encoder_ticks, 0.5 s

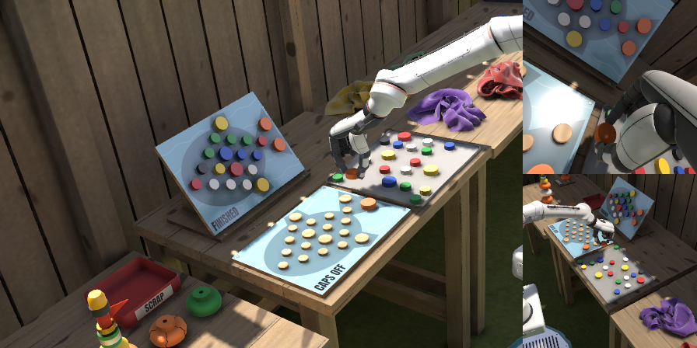R joints -29 12 106 -35 35 30, 625 274 890, 1 -1 -100, 99 14 1, 18, tips 21 38 176, 21 94 178, 9 62 91, -14 58 81, -31 59 74. Torso joints 374. Base. Camera -575 1289 1764, 75 -46 -47, -58 -80 -16
1723,2179,3249,1651,2443,2391,18,21,38,176,21,94,178,9,62,91,-14,58,81,-31,59,74,374,0,0,2048

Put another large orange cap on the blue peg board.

1656,2187,3251,1652,2430,2401,4,22,46,174,23,87,176,9,64,90,-14,60,79,-30,59,73,374,0,0,2048
